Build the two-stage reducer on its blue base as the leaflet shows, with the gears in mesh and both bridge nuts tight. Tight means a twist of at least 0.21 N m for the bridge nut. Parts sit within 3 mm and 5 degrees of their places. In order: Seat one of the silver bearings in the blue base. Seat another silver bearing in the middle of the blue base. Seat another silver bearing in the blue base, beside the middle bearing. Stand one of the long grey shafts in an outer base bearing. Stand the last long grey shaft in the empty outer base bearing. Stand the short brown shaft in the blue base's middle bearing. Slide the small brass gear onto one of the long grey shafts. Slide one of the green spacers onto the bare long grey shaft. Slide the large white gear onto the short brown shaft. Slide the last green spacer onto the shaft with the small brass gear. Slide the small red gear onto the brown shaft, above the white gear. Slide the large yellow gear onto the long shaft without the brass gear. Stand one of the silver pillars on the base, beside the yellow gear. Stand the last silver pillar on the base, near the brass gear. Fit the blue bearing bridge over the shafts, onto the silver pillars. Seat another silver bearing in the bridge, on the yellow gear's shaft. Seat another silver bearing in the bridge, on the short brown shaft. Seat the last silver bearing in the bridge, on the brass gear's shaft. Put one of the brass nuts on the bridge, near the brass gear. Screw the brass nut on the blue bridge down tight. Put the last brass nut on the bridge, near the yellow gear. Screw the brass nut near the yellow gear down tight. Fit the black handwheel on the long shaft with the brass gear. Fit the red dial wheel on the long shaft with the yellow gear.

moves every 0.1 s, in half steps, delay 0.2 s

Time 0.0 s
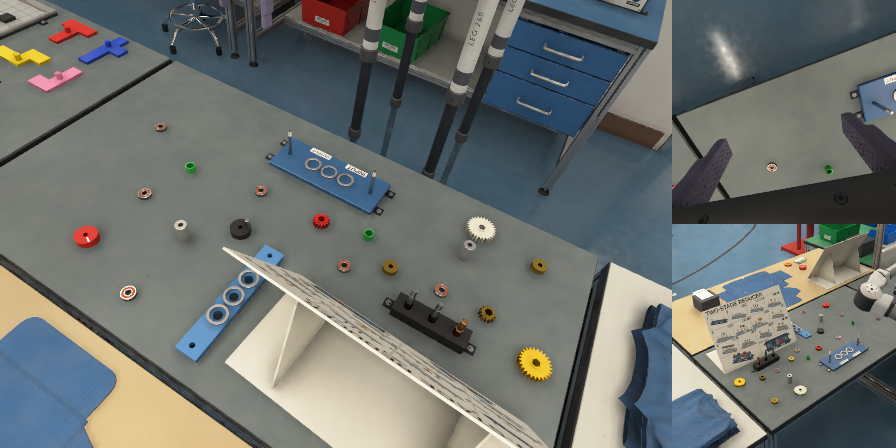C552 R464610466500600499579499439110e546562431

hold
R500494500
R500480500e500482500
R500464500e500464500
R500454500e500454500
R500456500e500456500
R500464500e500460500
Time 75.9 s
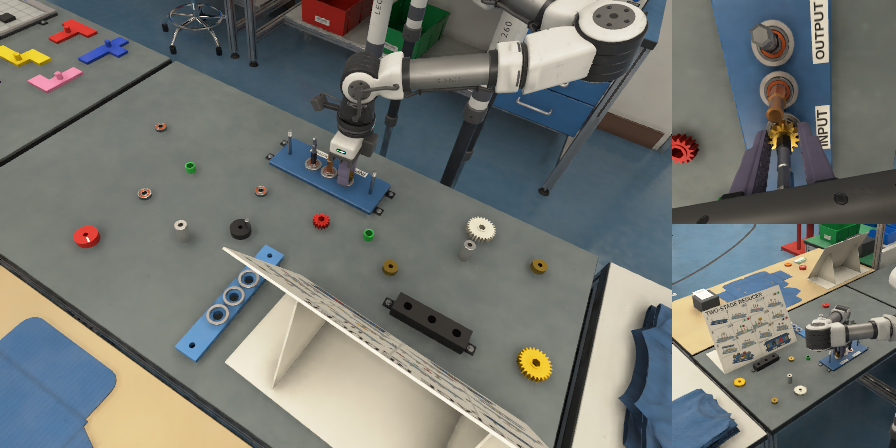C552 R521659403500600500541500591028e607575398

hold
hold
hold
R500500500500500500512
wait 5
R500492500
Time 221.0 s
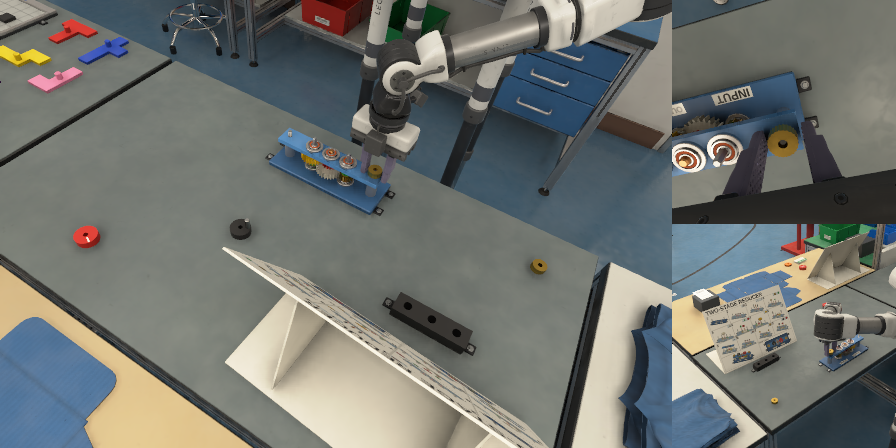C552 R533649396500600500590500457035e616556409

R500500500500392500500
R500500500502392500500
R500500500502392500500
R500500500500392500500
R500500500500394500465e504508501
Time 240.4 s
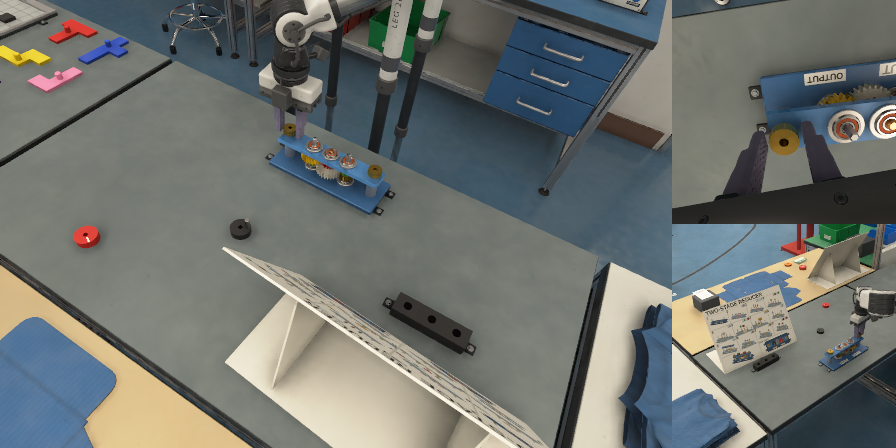C552 R490647422500600500595500468035e570553446

R500500500502382500500
R500500500502382500500
R500500500500382500500
R500500500500380500500
R500500500502380500500e504508501
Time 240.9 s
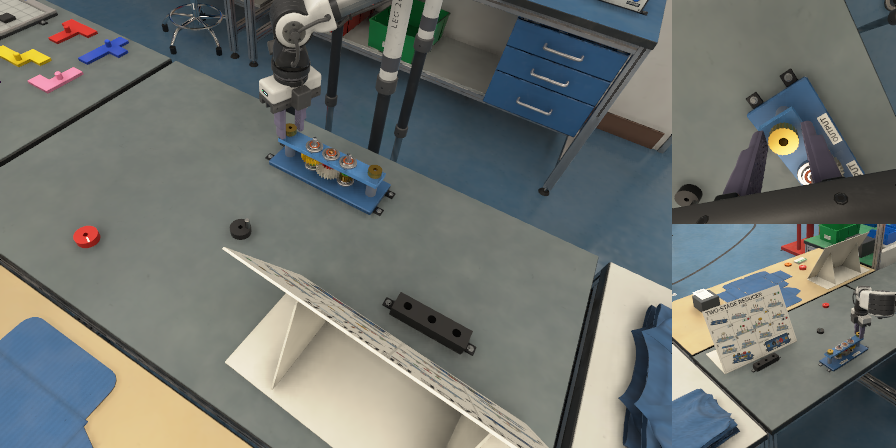C552 R490647422500600500570500571035e570554446

R500500500502382500500
R500500500500382500500
R500500500500382500500
R500502500500382500500
R500502500502382500500
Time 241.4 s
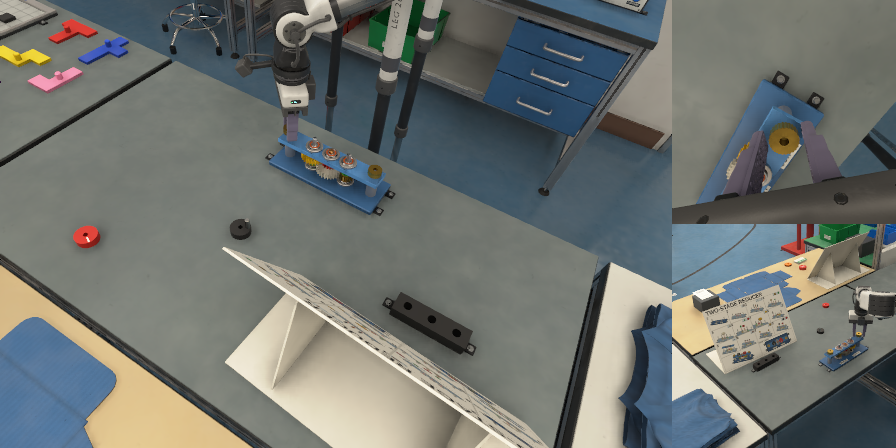C552 R490647422500600500467500594035e570554446

R500500500502382500500
R500498500500380500500e502506502
R500500500500380500500
R500500500502382500500
R500500500502382500500
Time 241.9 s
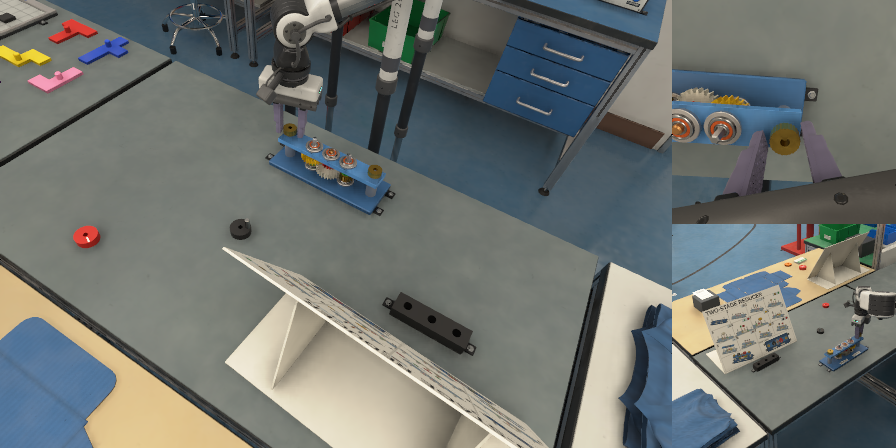C552 R490647422500600500401500512035e570555447

R500500500502382500500
R500500500502382500465
R500500500502380500500
R500500500500390498500e500506498
R500500500500432498500
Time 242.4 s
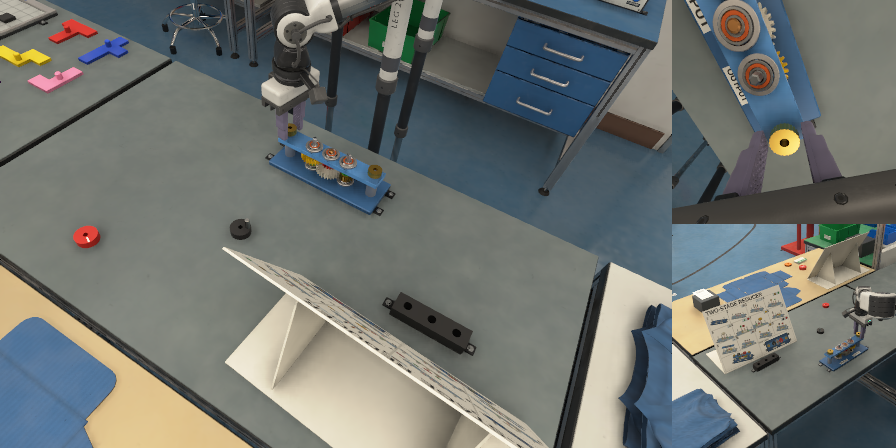C552 R490647422500600500437500423035e571555447

R500500500500474500500
hold
hold
hold
hold
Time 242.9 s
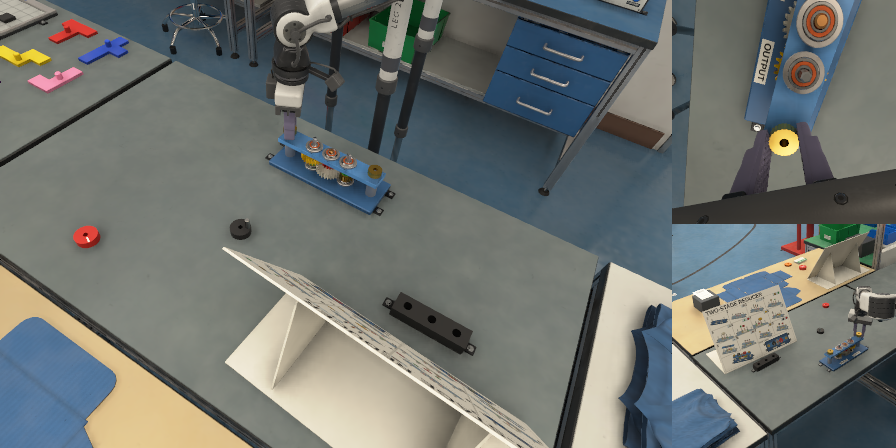C552 R490647422500600500496500400027e571556447

R500500500500550500500
R500500500500600500500
R500500500498618500500
R500500500498618500500
R500500500498620500500
R500500502498620500500
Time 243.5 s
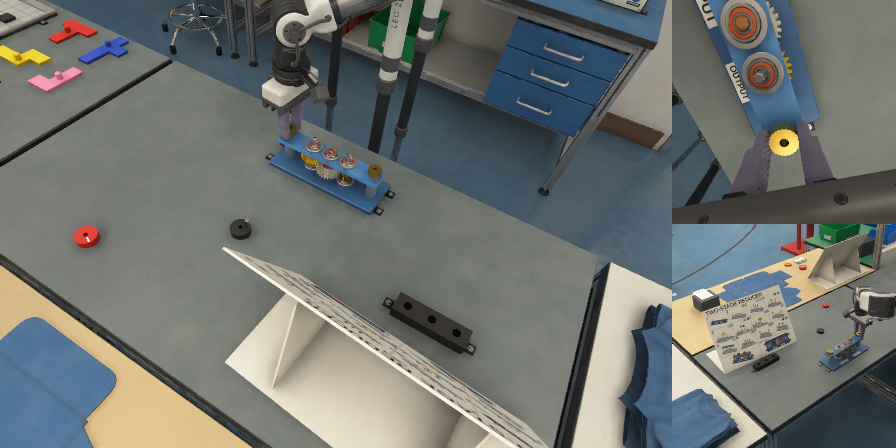C552 R490647422500600500433500426027e571555446

R500500502498620500500
R500500502500618502500
R500500502500618502500
R500500502500620500500
R500502500498620500500
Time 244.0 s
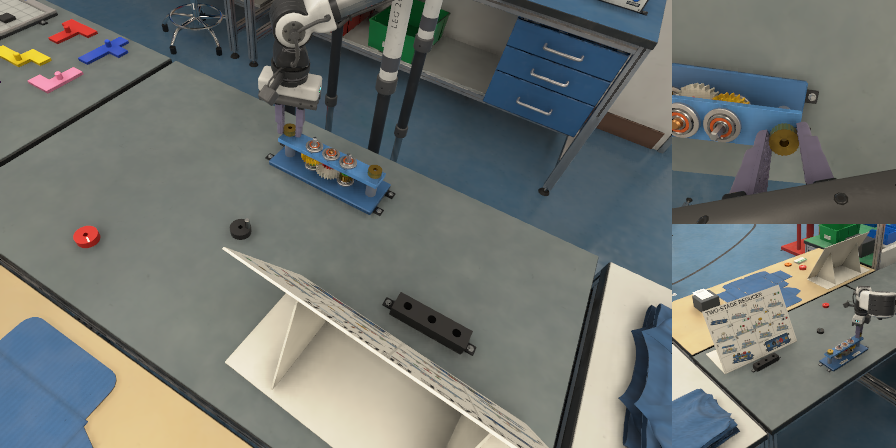C552 R490647422500600500404500528027e570554446

R502502500498618502500
R502500500500618500500
R502500500500620500500
R502502500500620500500
R502502500498618500500
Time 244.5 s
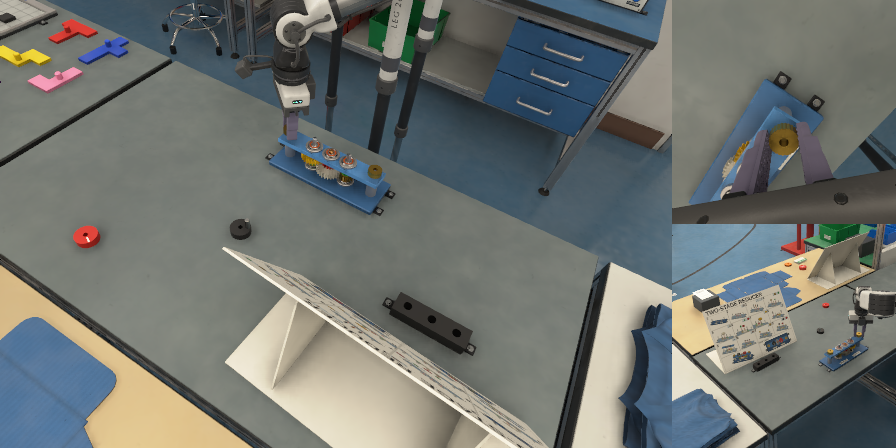C552 R490647422500600500483500599026e570554446

R502502500498618500500
R502500500498620500500
R502500500498620500500
R502500500498618500500
R502500500498618500500
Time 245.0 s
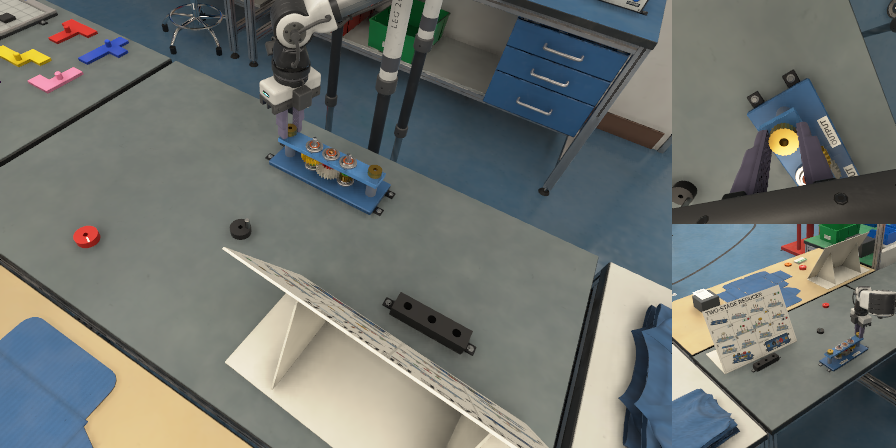C552 R490647422500600501581500558026e570553446

R500500500498620500500
R500500500498620500500
R500500500498618502510
R502500500498618502509
R502500500498612502500
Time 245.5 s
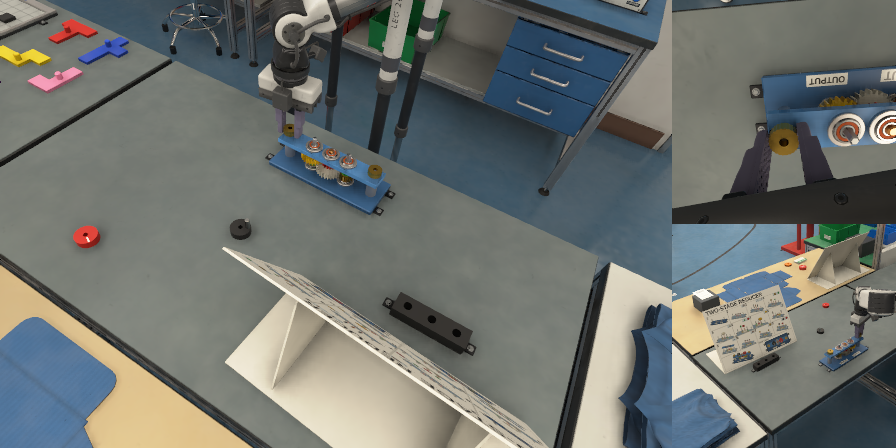C552 R490647422500600501588500453026e569553446

R500500500498570500500
R498500500500516500500
R498500500500454500500e502508500
R500500500500406500500
R500500500500386500500
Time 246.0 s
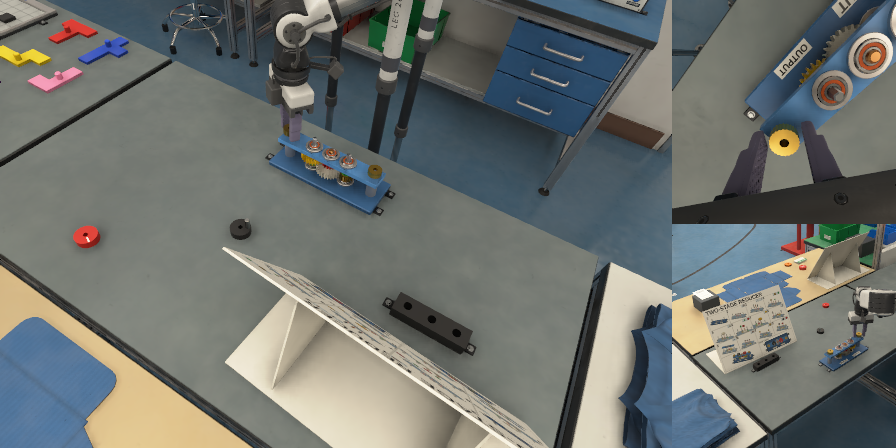C552 R490647422500600500548500412035e569553446

R500500500502382500500
R500500500502382500500
R500500500502382500500
R500500500500380500500
R500500500500380500500e502506502
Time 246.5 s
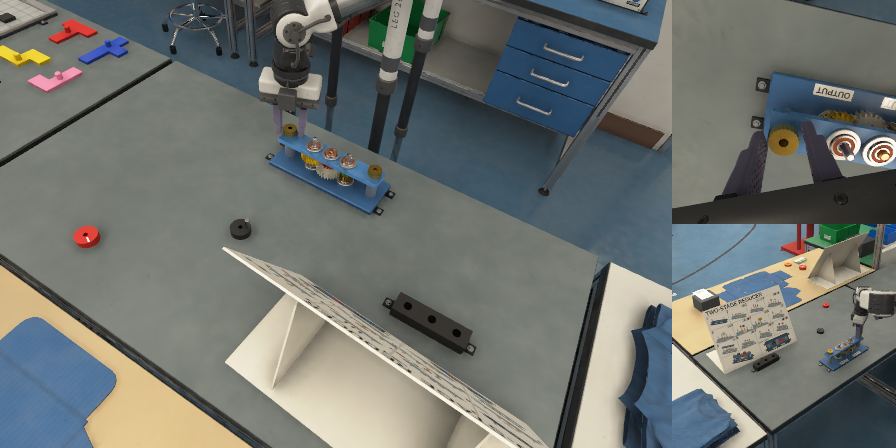C552 R490648422500600500599500489035e570553446

R500500500502382500500
R500500500502382500500
R500500498502382500500
R500500500500382500500
R500500500500382500500
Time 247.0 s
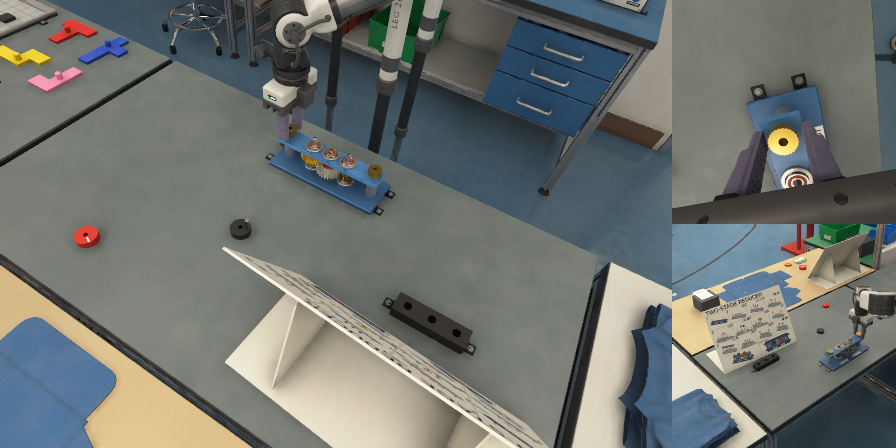C552 R490647422500600500544500590035e570554446

R500500500500382500500e504508501
R500500500502380500500
R500502500502380500500
R500502500502382500500
R500500500500382500500
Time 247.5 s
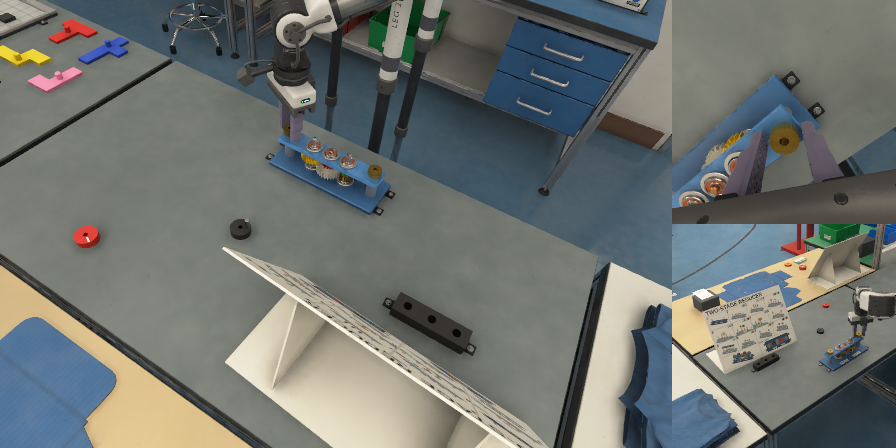C552 R490647422500600500438500579035e570555446

R500498500500382500500
R500500500502382500500
R500500500502380500500
R500500500502380500500e500506500
R500500500500382500500
